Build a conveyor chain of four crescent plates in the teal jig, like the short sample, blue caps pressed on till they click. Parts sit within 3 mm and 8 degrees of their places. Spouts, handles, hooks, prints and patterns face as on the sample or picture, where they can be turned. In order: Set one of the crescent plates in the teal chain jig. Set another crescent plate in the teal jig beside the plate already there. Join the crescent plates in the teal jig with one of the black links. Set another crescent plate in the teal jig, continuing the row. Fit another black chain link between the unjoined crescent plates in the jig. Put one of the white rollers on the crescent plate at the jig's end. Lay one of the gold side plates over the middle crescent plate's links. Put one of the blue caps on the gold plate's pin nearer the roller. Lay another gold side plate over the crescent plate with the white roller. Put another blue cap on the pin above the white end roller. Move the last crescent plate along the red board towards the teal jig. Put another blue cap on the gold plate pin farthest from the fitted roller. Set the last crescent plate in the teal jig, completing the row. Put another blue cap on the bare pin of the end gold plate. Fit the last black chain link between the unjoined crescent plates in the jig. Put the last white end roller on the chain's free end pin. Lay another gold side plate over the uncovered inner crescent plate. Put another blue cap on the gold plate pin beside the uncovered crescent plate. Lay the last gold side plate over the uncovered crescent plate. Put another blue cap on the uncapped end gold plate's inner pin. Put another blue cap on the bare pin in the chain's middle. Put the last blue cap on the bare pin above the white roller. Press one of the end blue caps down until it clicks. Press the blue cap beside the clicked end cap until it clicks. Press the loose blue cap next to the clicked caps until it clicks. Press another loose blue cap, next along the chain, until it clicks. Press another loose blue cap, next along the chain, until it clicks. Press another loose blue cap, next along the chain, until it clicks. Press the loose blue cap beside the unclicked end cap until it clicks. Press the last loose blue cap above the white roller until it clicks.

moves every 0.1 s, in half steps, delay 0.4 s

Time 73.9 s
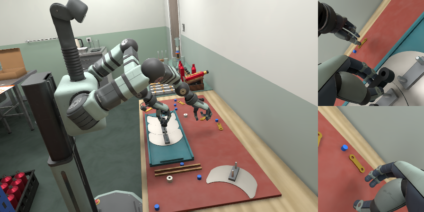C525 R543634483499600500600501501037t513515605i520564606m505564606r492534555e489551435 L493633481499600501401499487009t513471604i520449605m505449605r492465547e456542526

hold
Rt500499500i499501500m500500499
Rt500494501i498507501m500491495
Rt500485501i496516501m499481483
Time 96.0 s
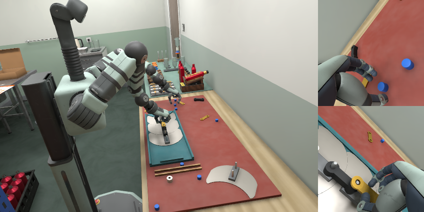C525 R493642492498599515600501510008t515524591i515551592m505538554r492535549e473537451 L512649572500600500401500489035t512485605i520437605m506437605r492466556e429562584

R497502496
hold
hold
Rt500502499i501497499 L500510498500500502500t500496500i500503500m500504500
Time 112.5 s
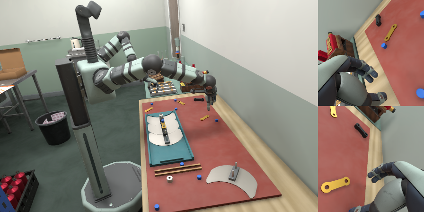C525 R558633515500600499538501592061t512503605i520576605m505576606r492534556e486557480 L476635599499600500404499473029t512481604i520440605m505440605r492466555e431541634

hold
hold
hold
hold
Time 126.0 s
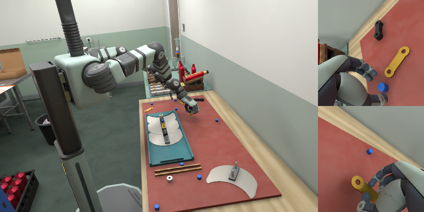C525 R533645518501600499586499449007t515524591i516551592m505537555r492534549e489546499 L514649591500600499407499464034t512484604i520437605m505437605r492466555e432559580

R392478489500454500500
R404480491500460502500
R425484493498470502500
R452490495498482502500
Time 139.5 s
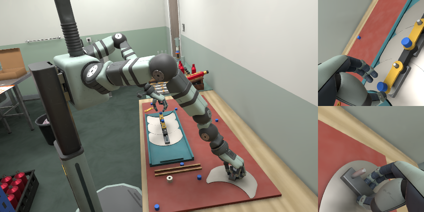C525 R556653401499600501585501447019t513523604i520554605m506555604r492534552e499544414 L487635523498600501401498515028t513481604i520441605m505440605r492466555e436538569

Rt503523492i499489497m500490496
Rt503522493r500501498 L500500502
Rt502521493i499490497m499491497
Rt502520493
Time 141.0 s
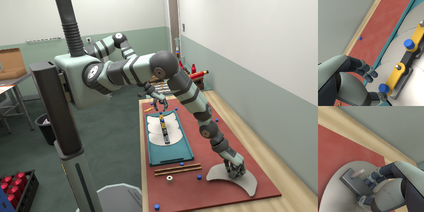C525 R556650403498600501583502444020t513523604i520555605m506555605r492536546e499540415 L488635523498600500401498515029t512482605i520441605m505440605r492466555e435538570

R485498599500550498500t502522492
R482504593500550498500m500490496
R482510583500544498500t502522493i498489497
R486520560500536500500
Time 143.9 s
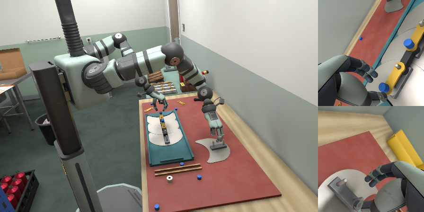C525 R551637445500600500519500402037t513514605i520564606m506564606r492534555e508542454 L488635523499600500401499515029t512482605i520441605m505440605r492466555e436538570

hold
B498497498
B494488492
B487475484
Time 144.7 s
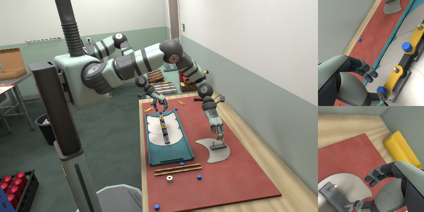C525 R551634440500600499518499402037t513514605i520564606m506564606r492534555e507539450 L489635519499600499401499516029t512482605i520441605m505440605r492466555e437538568

B477455471
B481463477
B486474483
B493487491
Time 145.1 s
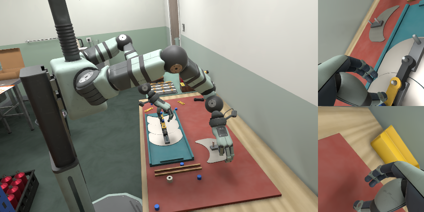C525 R551635408500600500510500401037t513514605i520564606m506564606r492534555e507539419 L494635491499600500403499524029t512482605i520441605m505440605r492466555e446538543

hold
hold
hold
hold
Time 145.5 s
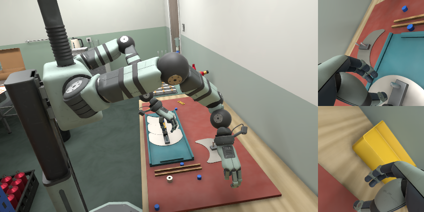C525 R548635378500600500503500400037t513514605i520564606m506564606r492534555e505539394 L497635465499600500405499531029t512482605i520441605m505440605r492466555e453538521

hold
hold
hold
hold
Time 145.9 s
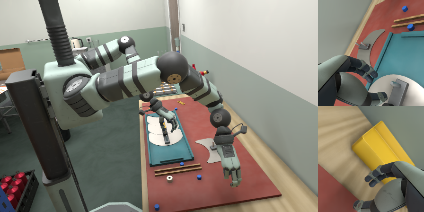C525 R547634378500600499503499400037t513514605i520564606m506564606r492534555e505539393 L497635466499600500405499531029t512482605i520441605m505440605r492466555e453538520

R497496505
hold
R498494500500494500500t500499500i500502500m499502500 L496492503t500502500i500497501m500498501
R498480509500472500500t500495500i500505500m499506500 L493476516500498500500t500503500m500497501
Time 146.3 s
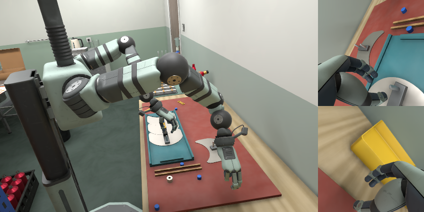C525 R547634377500600500502500400037t513514605i520564606m506564606r492534555e505539392 L497635464499600500405499531029t512482605i520441605m505440605r492466555e454538519

R498468519500452500500i500506500 L489466537500494500500i500497500
R498472533500442500500t500496500 L480476571500492500500
R498484543500440498500 L473492599500490500500
R500494549500438498500 L473504611500488500500
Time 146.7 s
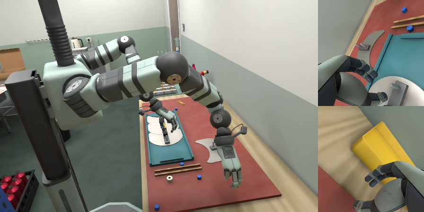C525 R547634377499600500504500400038t513514605i520564606m506564606r492534555e505538392 L497635465499600500405499531029t512482605i520440605m505439605r492466555e453538520

R502500549500438500500 L474510613500488500500e446510584
R501504545500440500500 L473510609500490500500
R500504543500440500500 L471510610500490500500
R499504545500440500500 L471510610500490500500
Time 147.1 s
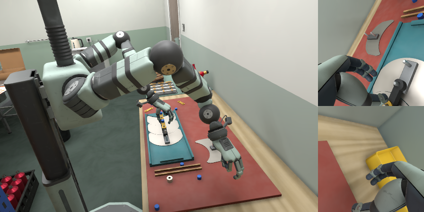C525 R548629385500600500547500412048t512509605i520570606m505570606r492534555e501530389 L493630481499600500403499525035t512484605i520437605m505437606r492466555e447532530

R499504545500440500500 L473510611500488498500
R501504547500440500500 L473510611500488498500
R501504547500438500500e494504471 L473510611500490500500e426518549
R501504545500438500500e494508471 L473510611500490500500e427518541
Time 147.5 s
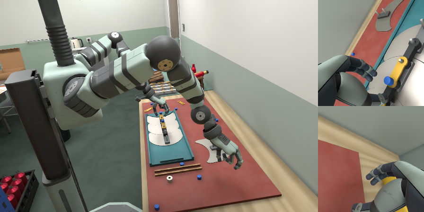C525 R548631394500600500581500441048t512509605i520570606m505570606r492534555e499527386 L488633505499600500401499517035t512484605i520437605m505437606r492466555e434534547

R501506545500440500500e497508474 L473510611500490500500e433516532
R501506545500438502500 L471510612500488500500e438518527
R501506545500438502500 L473510609500488500500
R501506545500438500500 L473510609502488500500
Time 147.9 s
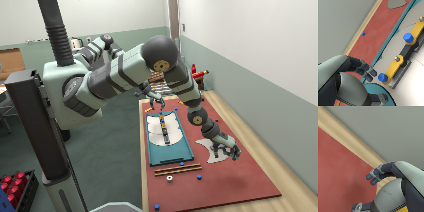C525 R549632405500600500598500482048t512509605i520570606m505570606r492534555e498526382 L483635529499600499400499509035t512484605i520437605m505437606r492466555e418537559

R499506547500440500500 L475508609502490500500
R501504547500440500500 L473510611500490500500
R501506545500438500500 L473514609500490500500
R501506545500438500500 L473524601500490500500
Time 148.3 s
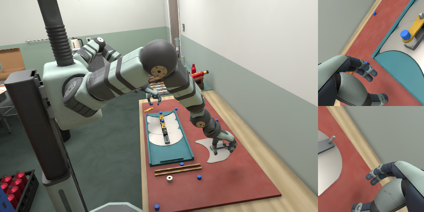C525 R550633413499600500598501521048t512509605i520570606m505570606r492534555e497528377 L478637549499600499400499502035t512484605i520437605m505437606r492466555e404540566

R499506545500438500500 L478532584500490500500
R499506547502440500500 L486538552
R499506547502440502500 L493536524502496500500
R501506545500440502500 L497520505
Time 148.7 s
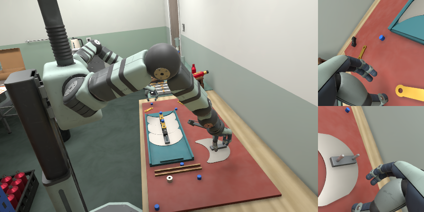C525 R550635424500600499575501566048t512509605i520570606m505570606r492534555e499530379 L473641576499600499400499493035t512484605i520437605m505437606r492466555e397543568

R501508545500440500500 L500504498
R499510545502440500500
R498512541502442500500
R498516533500448502500
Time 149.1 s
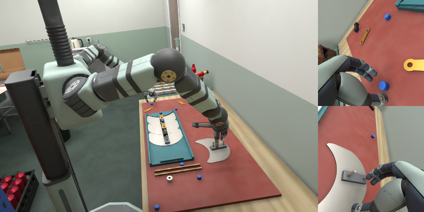C525 R551636433500600500544500590048t512509605i520570606m505570606r492534555e503535385 L470648586499600499401499489035t512484605i520437605m505437606r492466555e398549569

R497518525500458502500
R496512513500478500500
hold
hold
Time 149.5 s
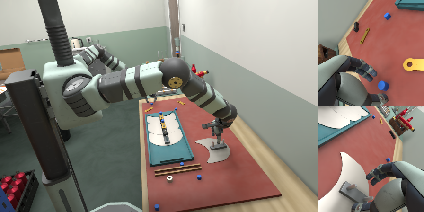C525 R552638444500600500496500600048t512509605i520570606m505570606r492534555e506544395 L470649586500600499401499489035t512484605i520437605m505437606r492466555e398550569

hold
hold
R500500498
R502500498 L500498498
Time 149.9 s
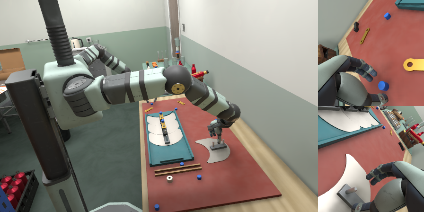C525 R552641446500600499482501598048t512509605i520570606m505570606r492534555e508550400 L470649586499600499401499489035t512484605i520437605m505437606r492466555e398550569

L499496496
R499498496
hold
hold
L500510498t500497499m500501499
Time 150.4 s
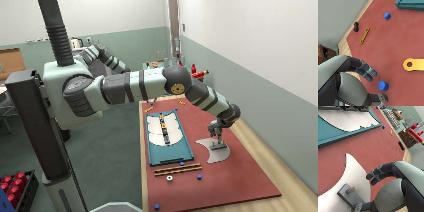C525 R552641446500600499482501598048t512509605i520570606m505570606r492534555e508551400 L470649586499600499401499489035t512484605i520437605m505437606r492466555e398550569

L502520498t500494499i500504500m500505499e510520500
L502520498500500502500t500491500i500507500m500508500
L498514500t500489500i500510500m500510500
Lt500494500i500508500m500505500
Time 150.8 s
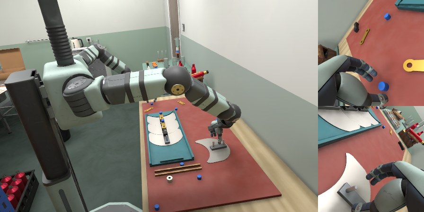C525 R552641446500600499482501598048t512509605i520570606m505570606r492534555e508551400 L470648586499600500401499489035t512484605i520437605m505437606r492466555e398549569

Lt501496499i500502500m500502499
Lt500501500i500501500m500501500
Lt500499500m500502500
Lt500495499i499504499m500502499
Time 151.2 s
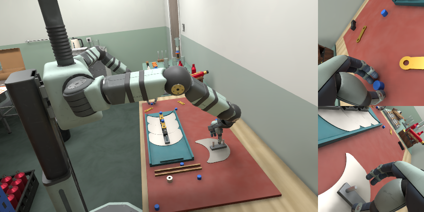C525 R552641446500600499482501598048t512509605i520570606m505570606r492534555e508551400 L471652585499600499401499489022t512478604i520442605m505443605r492466555e400552569

L500494498t501489497i499507498m500505498r500500498
L499474496t501487496i499508498m500506498
L499452494r500500497
L502428479t502487496i499508498
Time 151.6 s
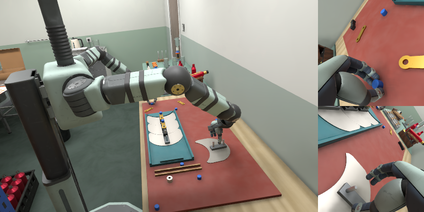C525 R552641446500600499482501598048t512509605i520570606m505570606r492534555e508551400 L471653586499600500401499489014t513473604i520446605m505447605r492466555e400552569

L506420458t502486495m500506497r500500498
L514440428r500500498
L518468405500500500500m500506498r500500498
L522486394e525486493
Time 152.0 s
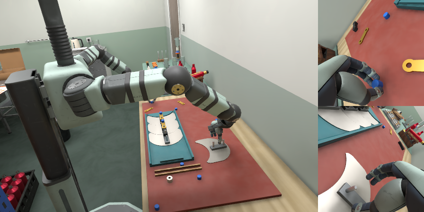C525 R552641446500600499482501598048t512509605i520570606m505570606r492534555e508551400 L471648585499600500401499489009t512471604i520449605m505449604r492466553e398549569

L523492391t502485495i498509497r500500498
L523494391m500507497
L523492391r500499498
L521494392
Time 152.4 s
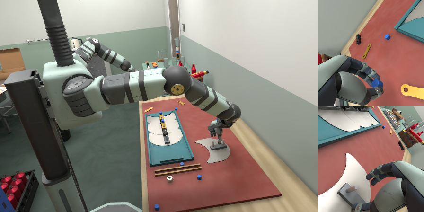C525 R552641446500600499482501598048t512509605i520570606m505570606r492534555e508551400 L473636572499600500401499489009t512471604i520449605m505450604r492466551e395540567

L521496392
L521494392t502489496i499508497m499505498r499499499e579492466
L522494394t502491497i499507498m499504498
L522494394t502492497i499506498r500499499
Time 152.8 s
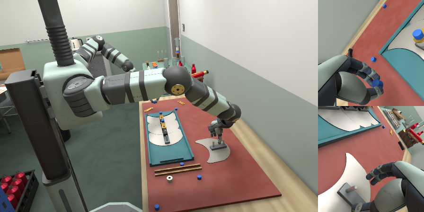C525 R552641446500600499482501598048t512509605i520570606m505570606r492534555e508551400 L478634552499600500401499489009t512470604i520449606m506450605r492466549e405537564

L521494392t502491497
L523494391t502490497i498507498r500499500
L522496394
L520496398t501489497
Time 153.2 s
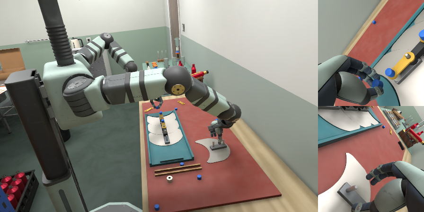C525 R552641446500600499482501598048t512509605i520570606m505570606r492534555e508551400 L483633529499600500401499489009t512471604i521449605m505450605r491465547e421534557

R496498501 L518496405t501488496e558506421
L512498426i499508497
L509500451
L504502477t502488496m500504498
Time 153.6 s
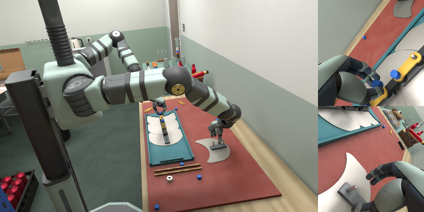C525 R552641446500600499482501598048t512509605i520570606m505570606r492534555e508551400 L488632506499600500401499489009t513471604i520449605m505450604r491464547e439532541

Lm500505498
Lt502487495
L496498503i498508497
hold
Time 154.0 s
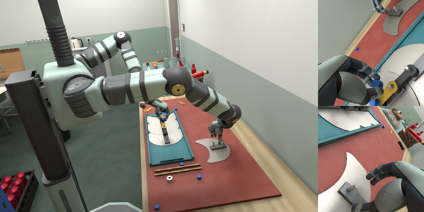C525 R552641445500600500482500598048t512509605i520570606m505570606r492534555e508551400 L492632488499600500401499489009t513471604i520449605m505450604r491464547e449533527

Lt502486495i498509497
L496498501
L495498503m500506498
hold
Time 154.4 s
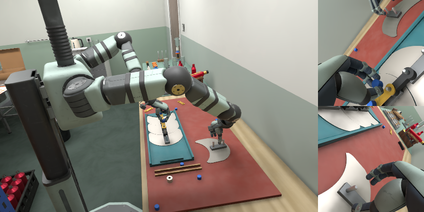C525 R552641446500600499482501598048t512509605i520570606m505570606r492534555e508551400 L492633486499600500401499489009t513471604i521449605m505450604r491464547e449533526

hold
L498498500
hold
L498506500498500498500
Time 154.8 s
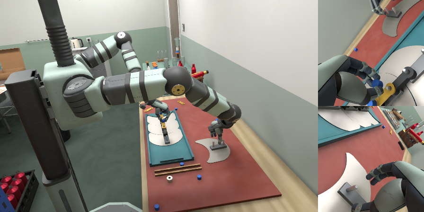C525 R552641445500600499482500598048t512509605i520570606m505570606r492534555e508551400 L492632487499600500401499489008t513471604i521449605m505450605r491464547e449533526

L496518501494500499500
L494524501494500499500
L496522501496500499500
L496514501
hold
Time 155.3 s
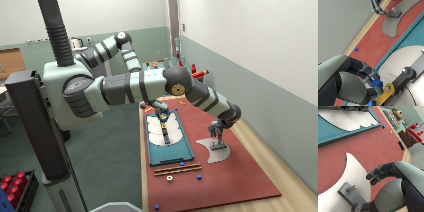C525 R552641445500600499482500598048t512509605i520570606m505570606r492534555e508551400 L492633486499600500401499489008t513471604i521449605m505450605r491464547e449533526

hold
hold
hold
L498504502498500500500
